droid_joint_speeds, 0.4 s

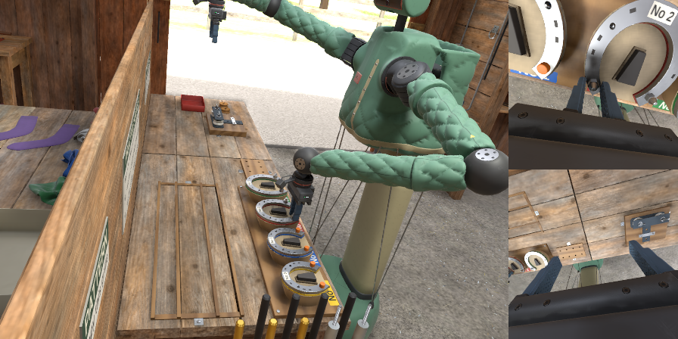R joints 111 51 -95 103 -75 98 -127, 755 -268 1370, 0 0 -100, 0 -100 0, 110. L joints 44 81 -71 128 -112 73 -128, 505 434 935, 0 -1 -100, 5 -100 1, 24. Torso joints 827. Base. Camera 977 1530 1664, -24 -86 -44, -97 19 15

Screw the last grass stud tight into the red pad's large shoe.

[0.00, 0.00, 0.00, 0.00, 0.00, 0.00, 0.00, 0.00, -0.12, -0.01, 0.13, 0.01, -0.03, 0.03, 2.09, 0.78, 0.000, 0.000, 0.000, 0.000]
